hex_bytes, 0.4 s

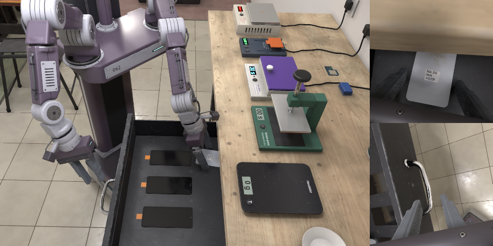R -259 840 599, 34 93 -14, -94 34 1, 36. L 103 930 768, 35 93 -7, -18 0 -98, 91. Camera 946, 2 70 71, 100 -2 0

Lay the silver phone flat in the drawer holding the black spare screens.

800800800800800800ABC7FE7FE6E08008008002D3
